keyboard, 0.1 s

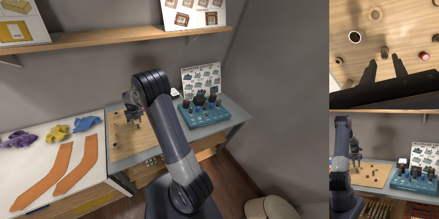R -195 627 487, 0 100 0, 90 0 43, 38. Base. Camera 1567, 0 72 70, 100 0 0

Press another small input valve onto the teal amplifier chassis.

-
